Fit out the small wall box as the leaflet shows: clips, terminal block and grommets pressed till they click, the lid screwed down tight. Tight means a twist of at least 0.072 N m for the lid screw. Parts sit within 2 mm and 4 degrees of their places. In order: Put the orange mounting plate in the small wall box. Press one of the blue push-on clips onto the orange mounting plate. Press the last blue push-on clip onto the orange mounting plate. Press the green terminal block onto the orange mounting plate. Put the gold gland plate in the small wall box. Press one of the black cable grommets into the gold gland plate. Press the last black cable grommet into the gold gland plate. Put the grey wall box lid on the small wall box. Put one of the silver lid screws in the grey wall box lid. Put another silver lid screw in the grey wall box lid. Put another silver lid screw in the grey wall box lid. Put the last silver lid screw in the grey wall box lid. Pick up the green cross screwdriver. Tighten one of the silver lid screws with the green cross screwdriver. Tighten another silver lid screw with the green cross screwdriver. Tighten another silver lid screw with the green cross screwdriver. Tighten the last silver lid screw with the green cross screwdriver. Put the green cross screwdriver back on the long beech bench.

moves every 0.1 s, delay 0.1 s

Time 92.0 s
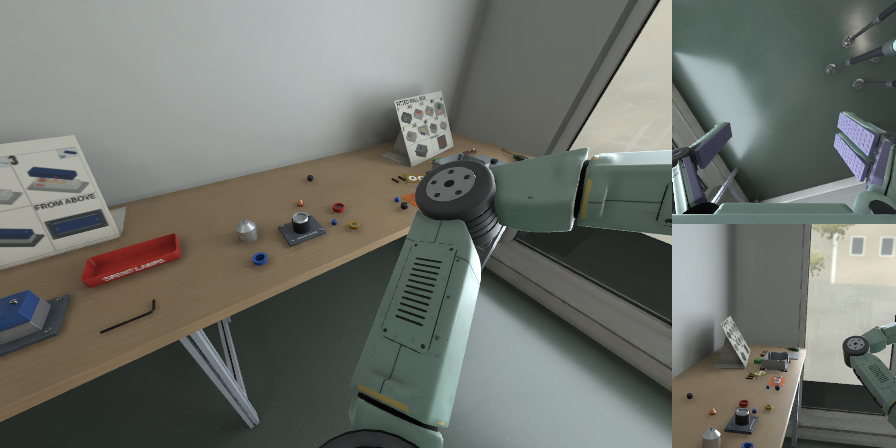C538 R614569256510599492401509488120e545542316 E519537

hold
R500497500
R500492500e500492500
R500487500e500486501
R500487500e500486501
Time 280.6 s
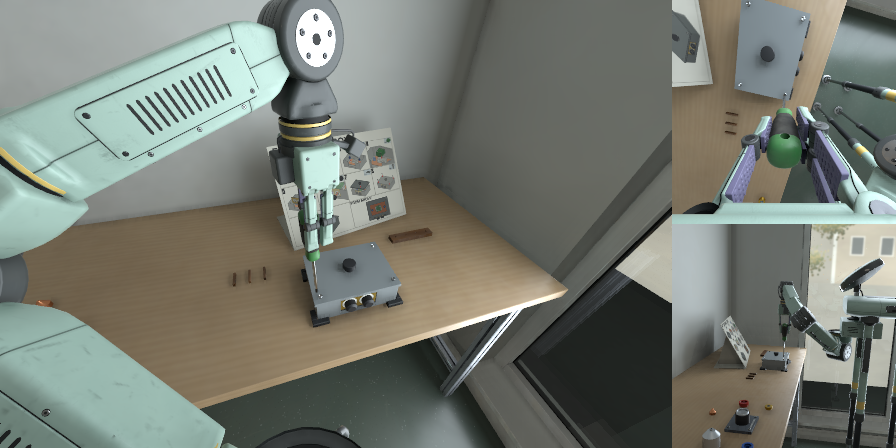C538 R494558323500600500548500412031e428530271 E484537

hold
hold
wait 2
R503504500500499500500
R505508500500497500500
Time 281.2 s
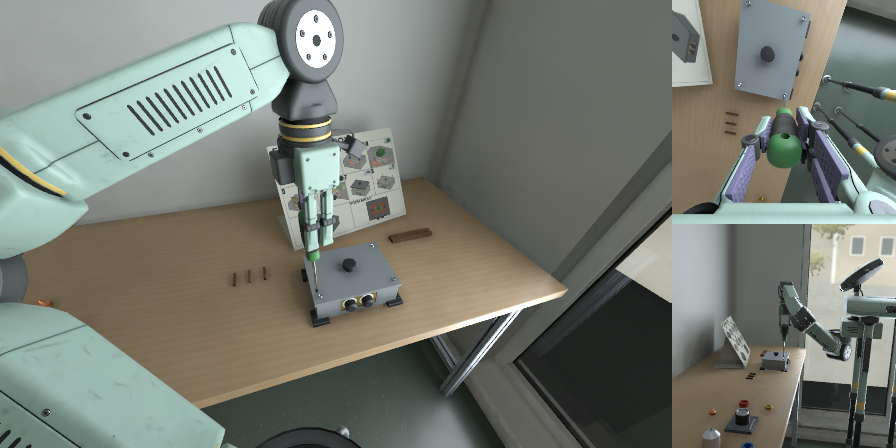C538 R494558323500600500548500412031e427530271 E484537

R504510500500497500500
R502509500
R500505500500506500500
R500503500500517500500
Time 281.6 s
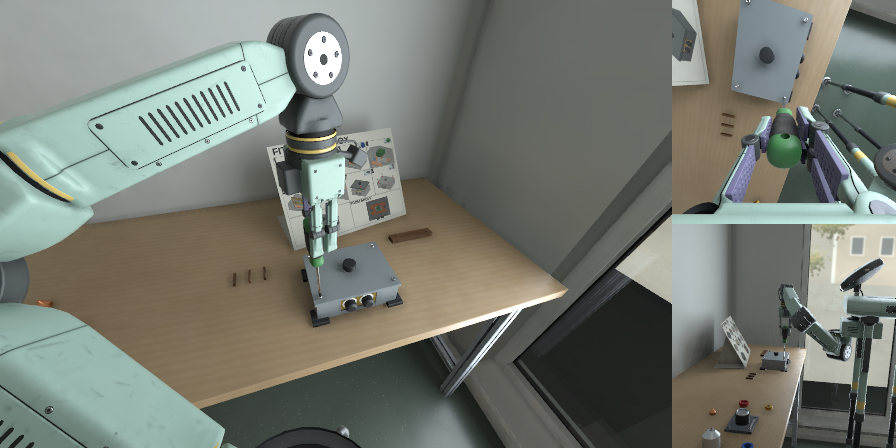C537 R495562323500600500550500414031e427530271 E484537

R500503500500535500500
R500503500500551500500e496527525
R500503500500558500500e497520517
R500503500500559500500e498507504
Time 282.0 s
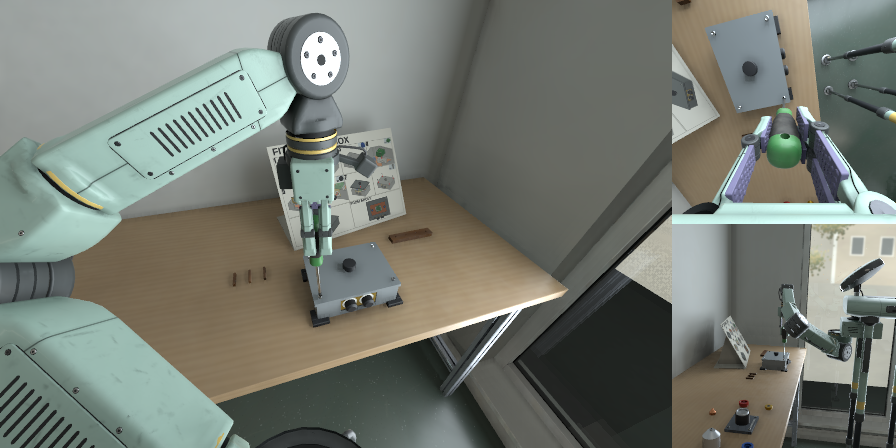C537 R495562323500600500495500400031e426537278 E484537

R499503499500558500500e498503499
R499503500500558500500e498503499
R499503500500559500500e499502499
R499503500500560500500e499501499
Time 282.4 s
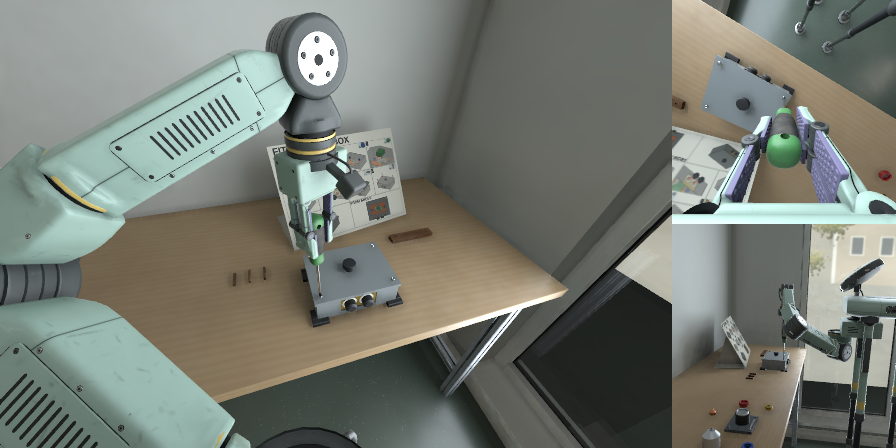C537 R495561322500600500421500438031e426539279 E484537

R499503500500560500500e499502500
R499502501500555500500e499500498
R500498501500536500500e501496497
R500493501500509500500
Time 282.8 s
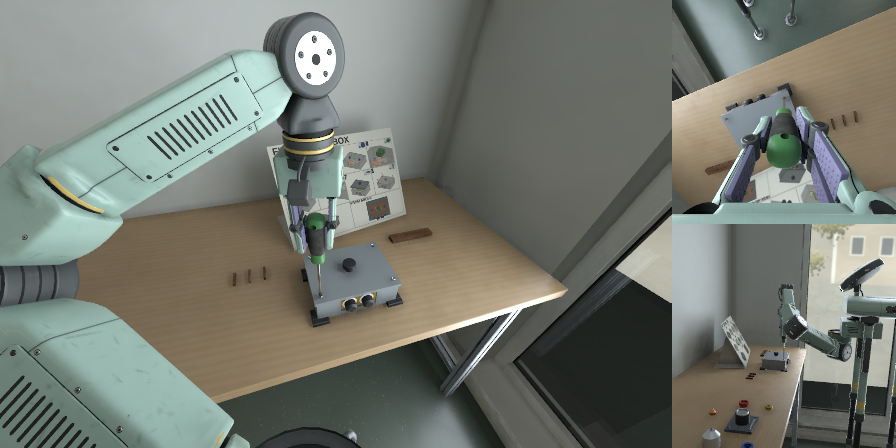C537 R495561322500600500401500515031e425539279 E484537

R501493500500478500500
R501496499500453500500e504476479
R501499499500442500500e506472474
R501499500500441500500e505483484
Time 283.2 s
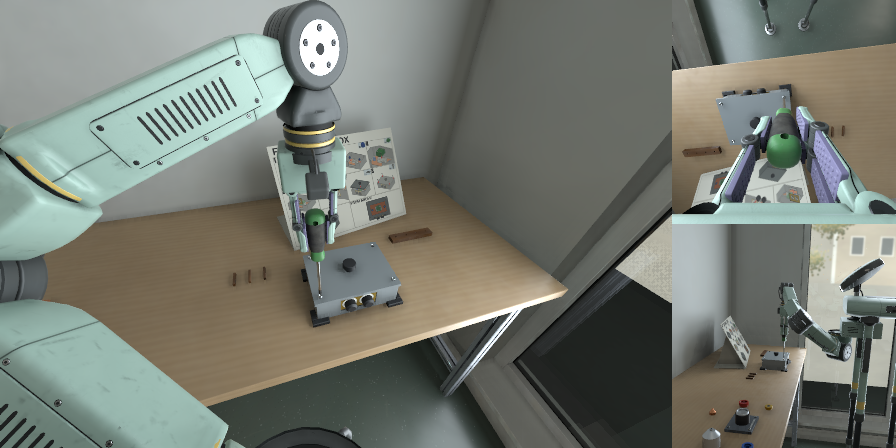C537 R495560322500600500404500473031e427533274 E484537

R501499501500440500500e502497498
R501499501500440500500e501500501
R501499500500441500500e500500502
R501498500500441500500e500502504
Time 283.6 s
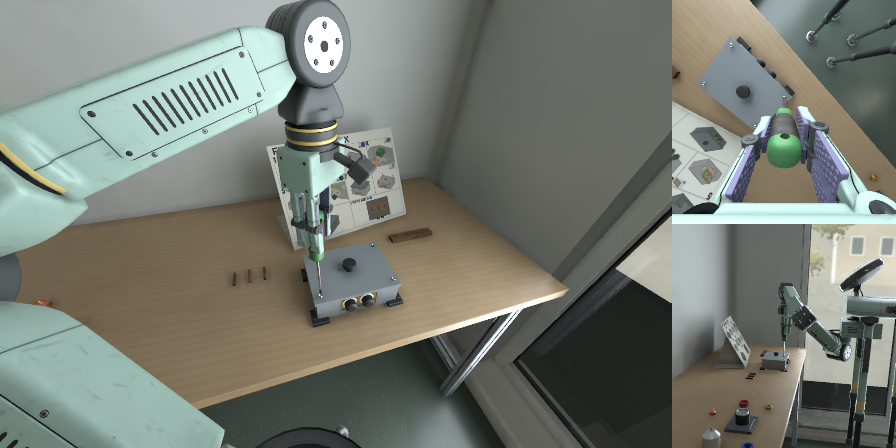C538 R495559322500600500461500408031e428528270 E484537

R501499501500441500500e501500502
R501499501500440500500e501498499
R501499500500439500500e500499500
R500499500500440500500e499503503
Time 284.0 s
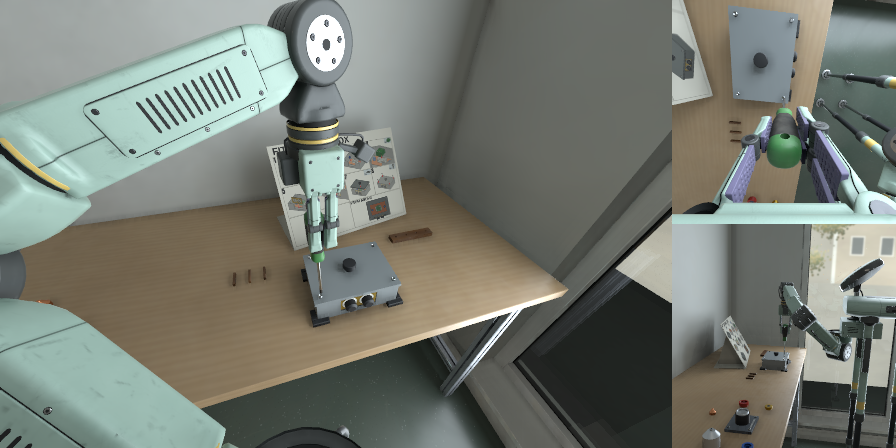C538 R496559323500600500547500412031e429528271 E484537

R500499501500441500500e500502502
R500499501500440500500e500501501
R500499500500440500500e501498499
R500499500500441500500e500499500
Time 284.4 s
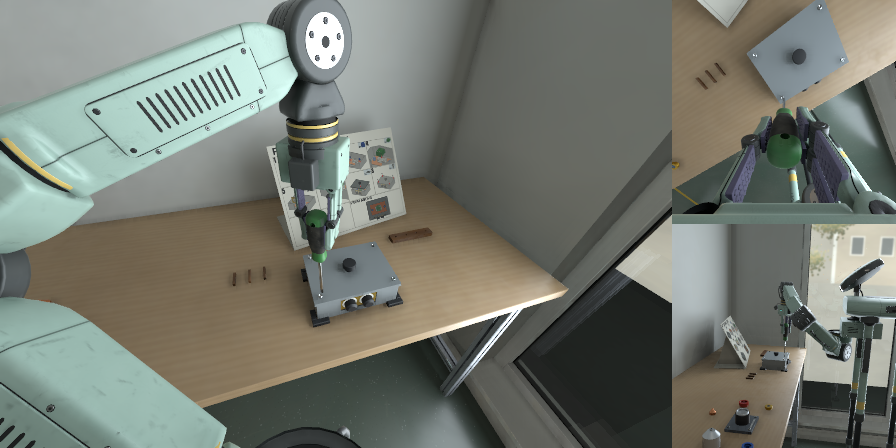C538 R496558323500600500598500481031e429528271 E484537

R500499500500440500500e500499499
R500499500500439500500e500500500
R499500499500440500500e500499498
R499500499500441500500e500500499
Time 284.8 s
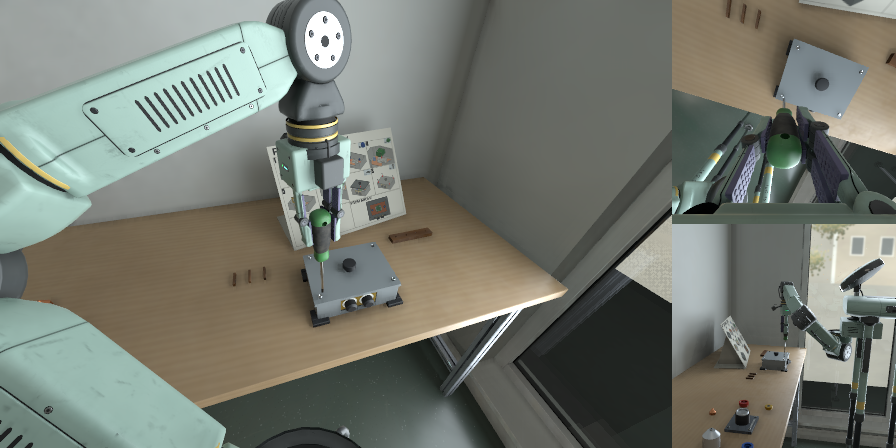C538 R496558323500600500576500565031e429528271 E484537

R500500500500448500500e500500500
R500499500500457500500e501499499
R500499500499474500500
hold
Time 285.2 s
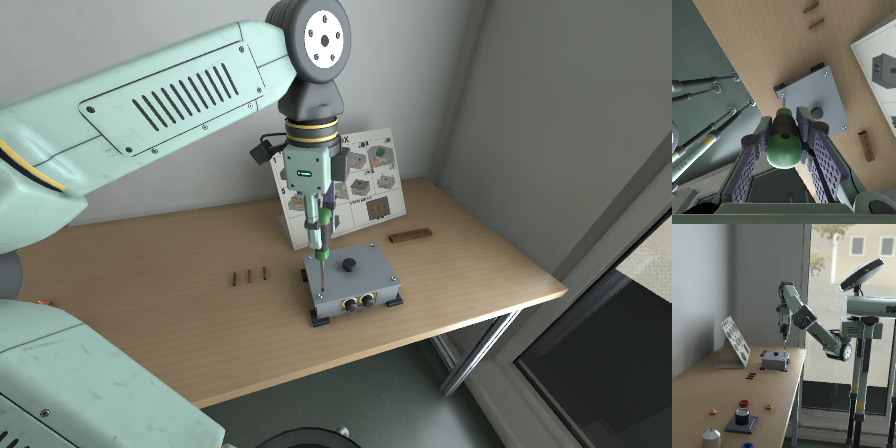C538 R496558323500600500514500599031e429528270 E484537

R500500500500499500500
hold
hold
R498504500
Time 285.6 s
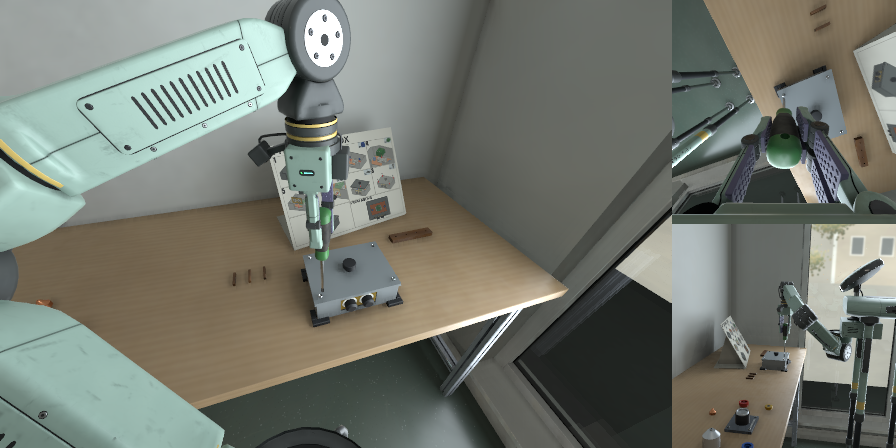C538 R496558323500600500511500599031e429527270 E484537

R496508500
R496509500
R498508500500503500500
R500505501500517500500e494515512
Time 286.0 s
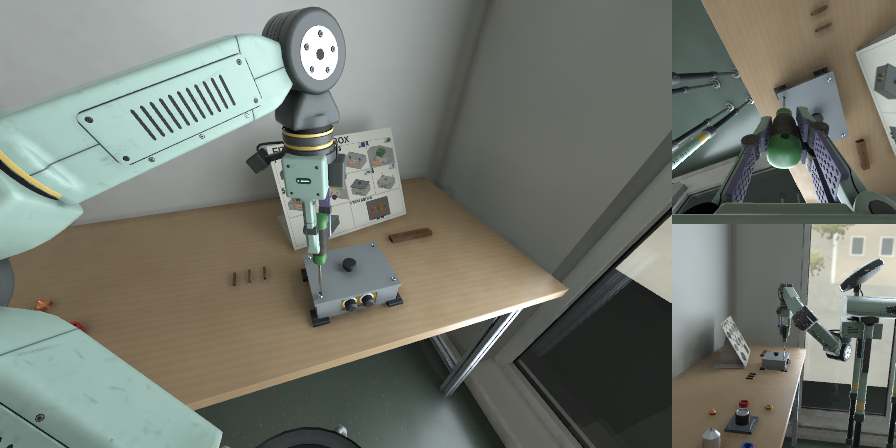C538 R494561323500600500512500599031e428528269 E484537

R500503501500533500500e494523522
R500503501500547500500
R500503501500556500500e497524522
R501503501500560500500e499512512
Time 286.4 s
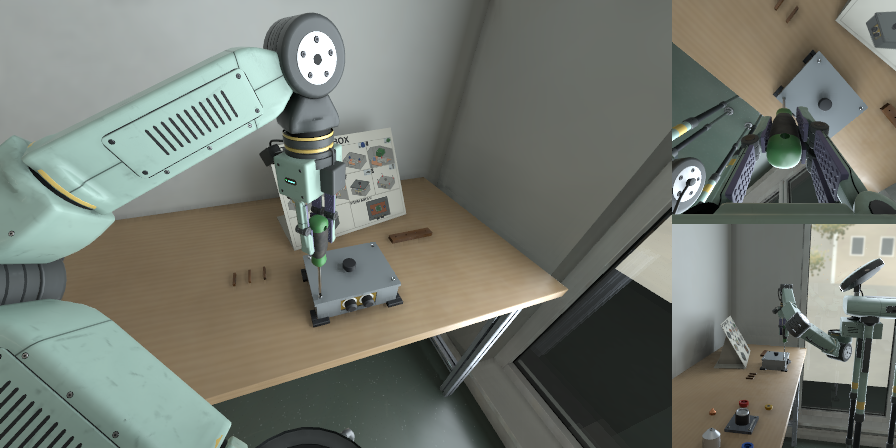C537 R494561323500600500561500579031e426537277 E484537

R501503501500561500500e500503503
R501503501500560500500e500501501
R500503500500561500500e500500499
R500503500500561500500e500500499
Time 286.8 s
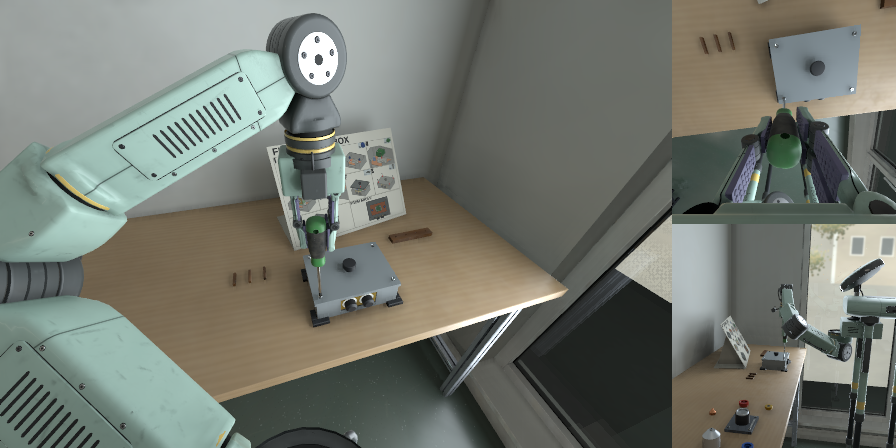C537 R495562323500600500600500502031e426539280 E484537

R501503500500561500500e500501501
R501503500500561501500e500500500
R500503500500562501500e500500500
R500503500500560500500e499503501
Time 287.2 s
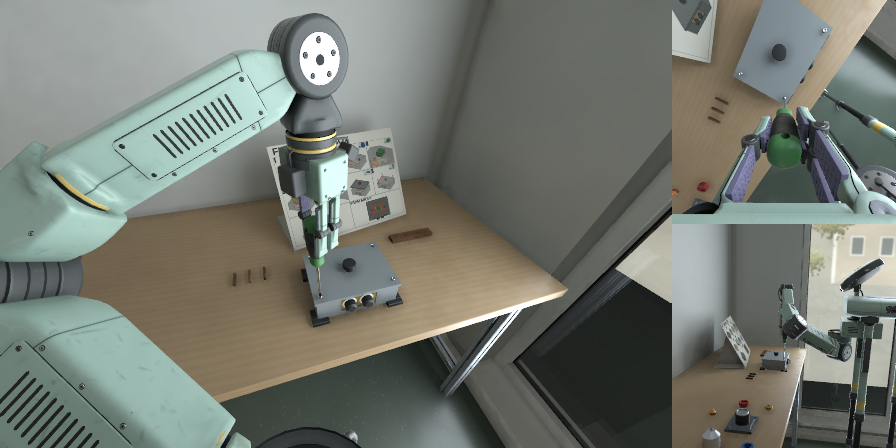C537 R495562323500600500564500423031e426539280 E484537

R499503500500560500500e499501499
R500503500500561501500e499501500
R500503500500561501500e499499498
R499503500500561501500e499500499
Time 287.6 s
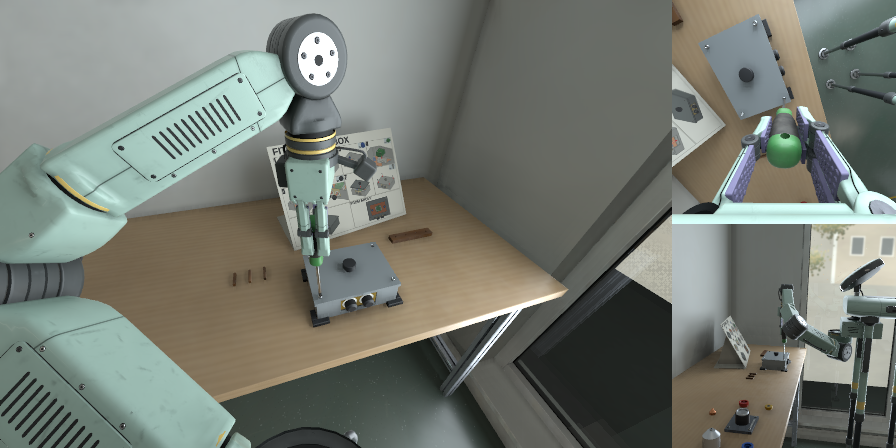C537 R495562323500600500480500402031e426540280 E484537

R499503500500561500500e498504501
R499503500500561500500e499502499
R499503500500561500500e499502499
R499503500501562500500e498501497
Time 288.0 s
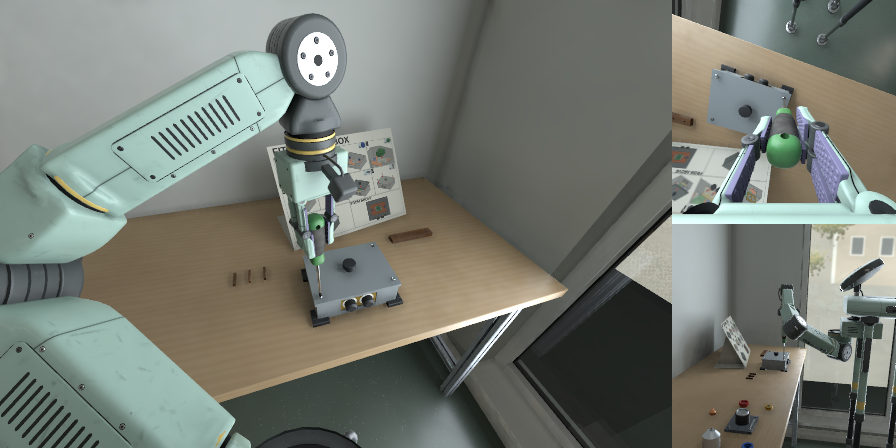C537 R495562322500600500411500455031e426540280 E484537

R499502501501556500500e499503501
R499498501500536500500
R500493501500509500500
R501493500500478500500e503481485
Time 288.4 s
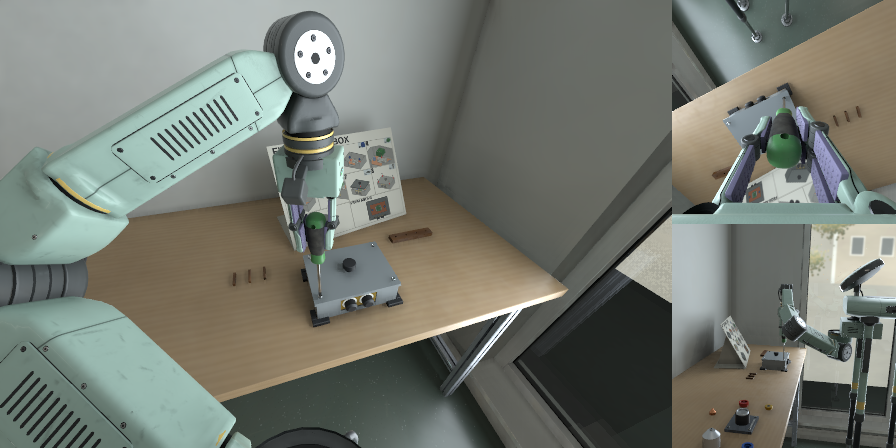C538 R494561322500600500402500517031e425541280 E484537

R501496499500453500500e504472476
R501498500500442500500e506470473
R501499501501441500500e505479481
R501499500500441500500e504490491
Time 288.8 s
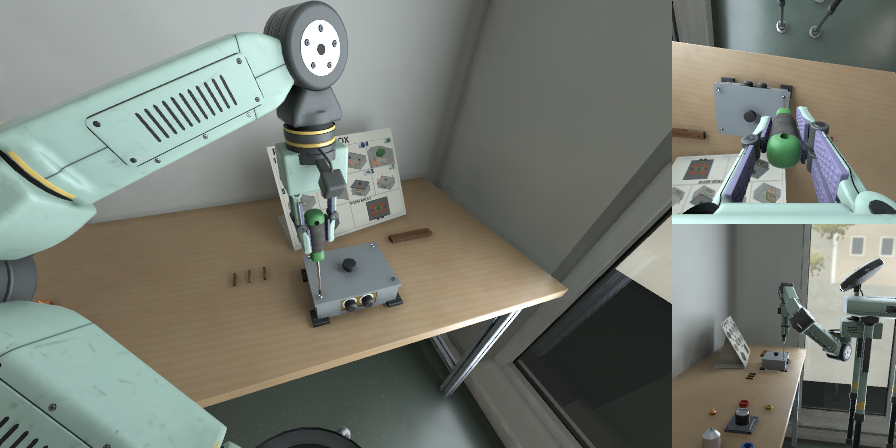C538 R495560322500600500413500451031e427531272 E484537

R501499500500441500500e501499499
R501499501500440500500e500501502
R501499501500441500500e500500502
R501499501500441500500e500501503
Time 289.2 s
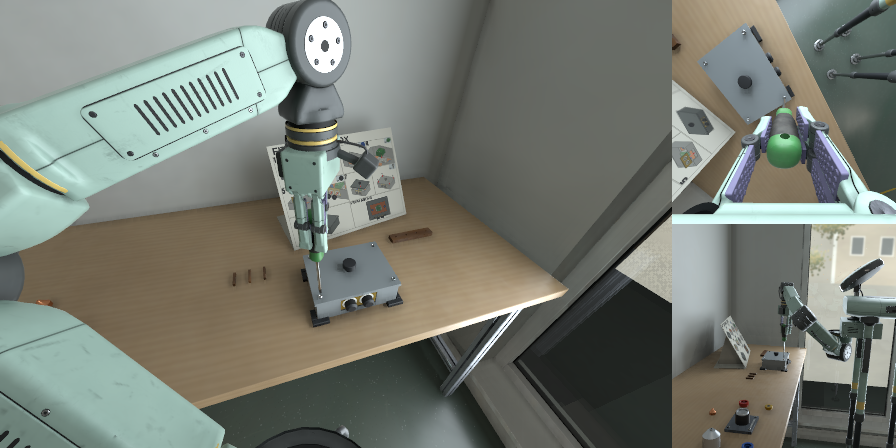C538 R495559323500600500483500401031e428528270 E484537

R501499501500439500500e500501501
R500499501500441500500e500500500
R500499500500441500500e500499499
R500499500500440500500e500500500
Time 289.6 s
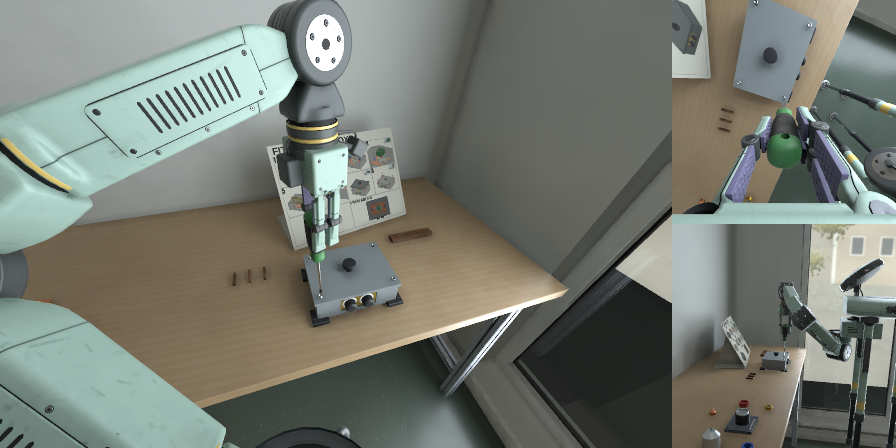C538 R496559323500600500566500425031e429528271 E484537

R500499500500439500500e500499499
R500499500500439500500e500500500
R500499500500441500500e499502502
R500499500500442500500e500501501
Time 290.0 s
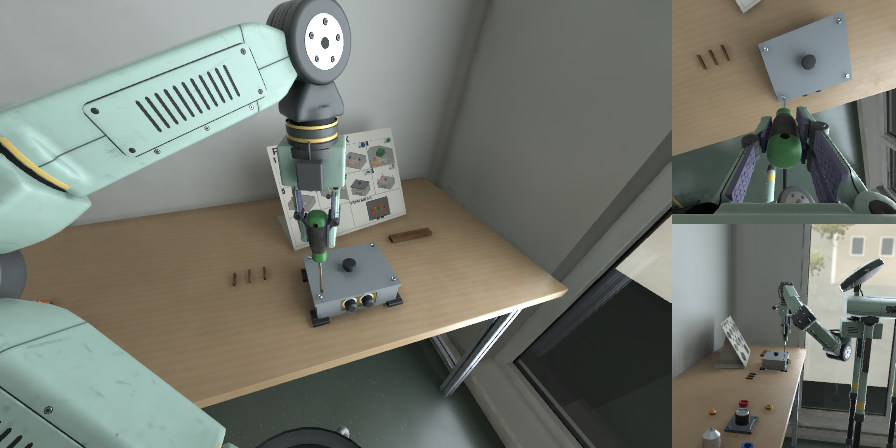C538 R496558323500600500600500506031e429528271 E484537

R500499500500440500500e500500500
R500500499500439500500e500499498
R499500499500440500500e500500499
R499500500500448500500e500500500
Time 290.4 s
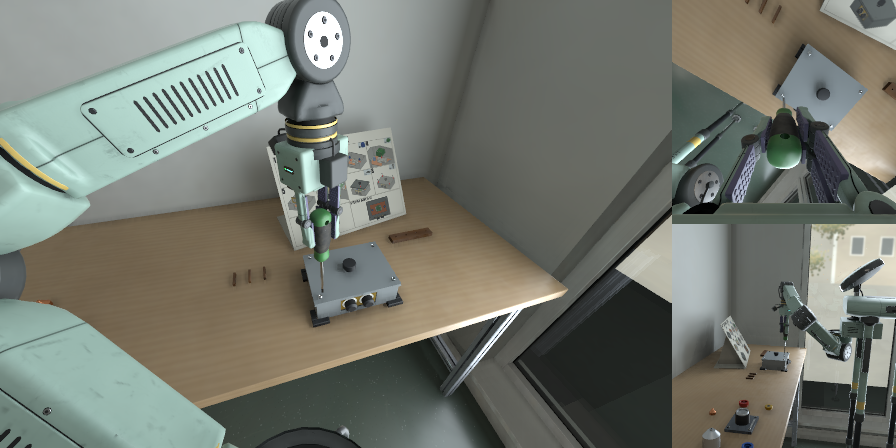C538 R496558323500600500559500581031e429528271 E484537

R500500500500456500500e500500500
R500500500500474500500
hold
R500499500500499500500
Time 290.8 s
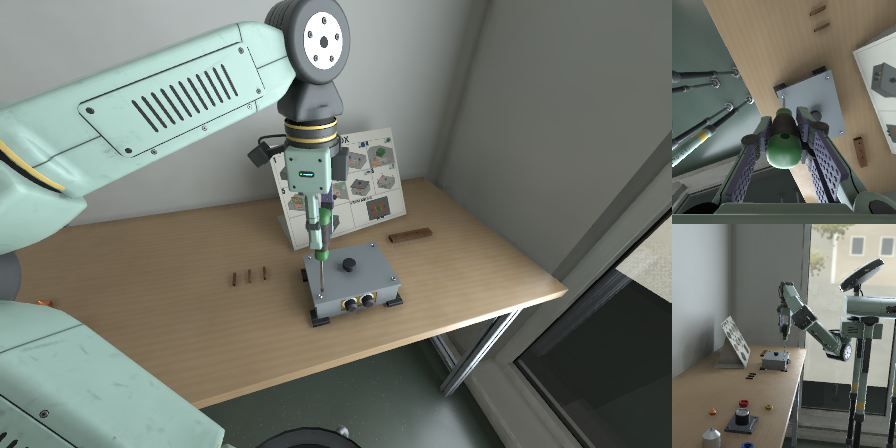C538 R495558323500600500510500599031e429528270 E484537

hold
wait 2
R498504499
R497508499
R497509499
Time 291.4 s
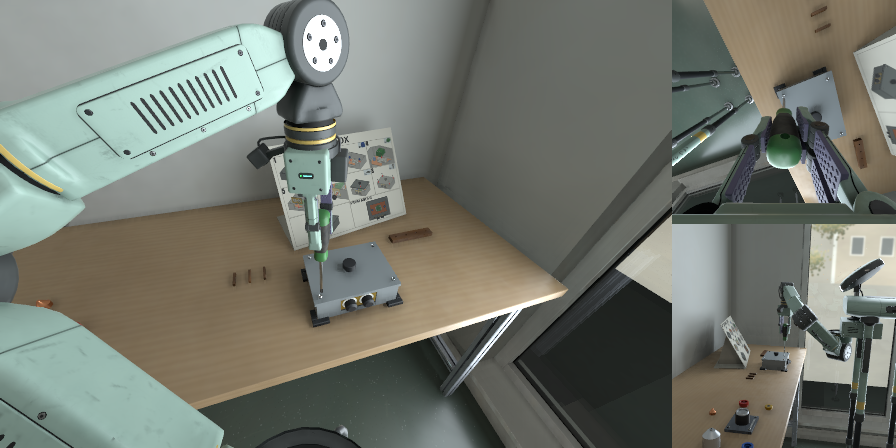C538 R495559323500600500510500599031e428528270 E484537

R499508500500503500500
R500505500500517500500e495515512
R500502501500535500500
R500502501499549500500
